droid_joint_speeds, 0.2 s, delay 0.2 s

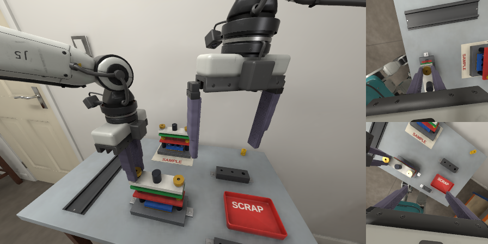R joints 147 36 -108 103 -42 98 -117, 340 -151 274, 0 0 -100, 0 -100 0, 128. L joints 138 14 -124 93 -43 75 124, 428 56 152, 0 0 -100, 91 -40 0, 27. Torso joints 234. Base. Camera 159 -20 433, 87 -20 -45, -22 -98 0

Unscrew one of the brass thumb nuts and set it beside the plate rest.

[0.00, 0.00, 0.00, 0.00, 0.00, 0.00, 0.00, 0.00, 0.03, -0.01, -0.03, 0.01, 0.03, -0.03, 0.22, 0.69, 0.000, 0.000, 0.000, 0.00]
